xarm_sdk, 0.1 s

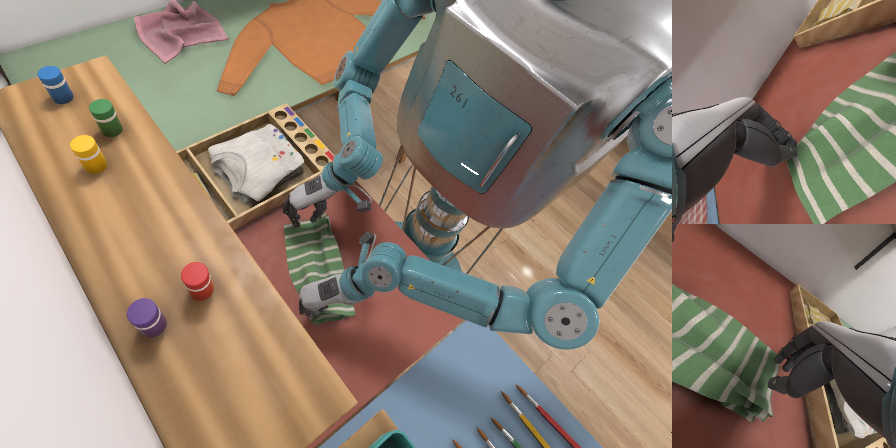R 387 -143 38, 0 0 -100, 87 -49 0, 22, tips 14 28 125, 23 66 127, 3 64 126. L 494 46 35, 1 0 -100, -91 41 -1, 0, tips 15 -38 125, 22 -49 125, 6 -46 125. Base. Camera 715 248 866, -39 -35 -85, -79 61 11
right.set_servo_cartesian([386.6, -142.5, 38.0, 180.0, -0.2, 60.9])
right.set_gripper_position(196)
right.move_thumb(14.0, 27.7, 124.7)
right.move_index(22.9, 65.8, 127.4)
right.move_middle(3.3, 63.8, 126.3)
left.set_servo_cartesian([494.5, 46.2, 35.0, -179.3, 0.1, -114.3])
left.set_gripper_position(0)
left.move_thumb(15.5, -38.1, 124.6)
left.move_index(21.7, -49.0, 125.3)
left.move_middle(5.9, -46.3, 125.1)
base.move(0.0, 0.0, 0.0)

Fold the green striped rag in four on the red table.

right.set_servo_cartesian([387.9, -142.3, 41.1, 180.5, -0.3, 61.9])
right.set_gripper_position(485)
right.move_thumb(13.9, 11.1, 124.4)
right.move_index(21.9, 81.7, 125.3)
right.move_middle(4.3, 80.8, 125.3)
left.set_servo_cartesian([494.5, 46.3, 34.8, -179.3, 0.1, -114.3])
left.move_thumb(18.3, -67.8, 111.0)
left.move_index(18.7, -30.6, 116.3)
left.move_middle(4.8, -36.8, 119.5)
